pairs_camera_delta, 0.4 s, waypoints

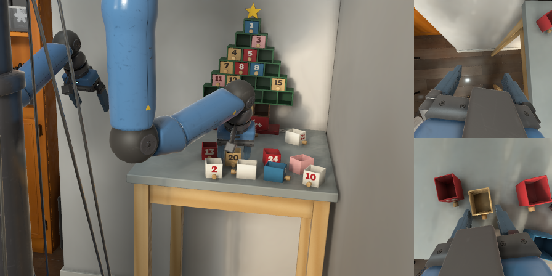R 71 55 1430, -3 70 71, 100 4 0, 56. L -350 -103 1621, 16 70 70, 92 14 -36, 94. Base. Camera 1259, 4 -95 -30

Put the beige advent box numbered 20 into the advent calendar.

R: position x=+0 y=+0 z=+0 rotation rx=-0.1 ry=+0.1 rz=+0.0 grip=-22 | L: position x=+0 y=+0 z=+0 rotation rx=+0.0 ry=+0.0 rz=-0.1
